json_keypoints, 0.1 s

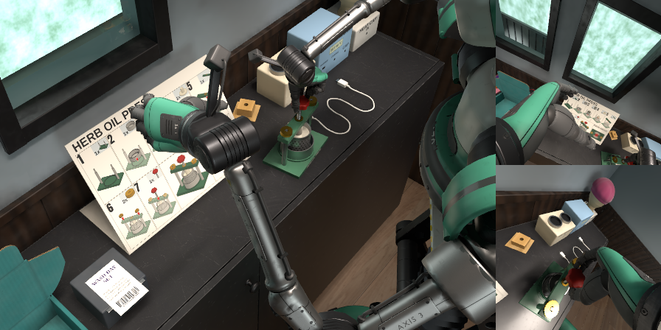R 345 -374 187, 0 0 -100, -24 -97 0, 40, tips 13 18 124, 24 73 126, 6 73 126, -10 40 63, -21 39 57. L 495 65 545, 1 -84 -55, -100 -5 6, 96, tips 15 12 123, 21 -106 124, 4 -106 125, -13 -107 122, -28 -104 102. Base. Camera 275 698 1150, 12 -65 -75, -98 -19 0
{"right": {"points": [345.1, -373.9, 306.8, 352.6, -344.6, 186.8, 338.3, -402.9, 186.7], "thumb": [12.5, 18.5, 124.3], "index": [24.0, 73.5, 125.6], "middle": [6.2, 73.4, 125.6], "ring": [-9.7, 39.8, 62.8], "little": [-21.2, 39.0, 56.9]}, "left": {"points": [493.8, 165.4, 610.4, 437.2, 62.2, 548.0, 552.8, 68.0, 541.1], "thumb": [15.1, 12.0, 123.1], "index": [21.1, -105.6, 124.2], "middle": [4.0, -106.2, 125.3], "ring": [-12.6, -106.9, 121.5], "little": [-28.1, -104.4, 102.2]}, "base": [0.0, 0.0, 0.000]}

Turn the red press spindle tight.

{"right": {"points": [345.4, -374.1, 306.4, 344.7, -342.2, 186.5, 346.5, -405.4, 186.4], "thumb": [13.4, 17.2, 124.4], "index": [24.0, 75.5, 125.6], "middle": [6.3, 75.4, 125.6], "ring": [-9.6, 39.9, 63.1], "little": [-20.8, 39.4, 57.3]}, "left": {"points": [493.5, 165.7, 610.2, 436.8, 62.5, 547.9, 552.4, 68.2, 541.0]}}
